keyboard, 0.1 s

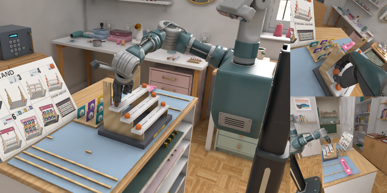R -90 452 971, -10 99 3, -4 -3 100, 14, tips 15 32 123, 24 61 125, 6 61 125, -10 43 56, -22 42 51. Base. Camera 624, 2 40 92, 100 -4 0

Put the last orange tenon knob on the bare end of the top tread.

> f2 x14 thumb 1 1 0 index 0 -1 0
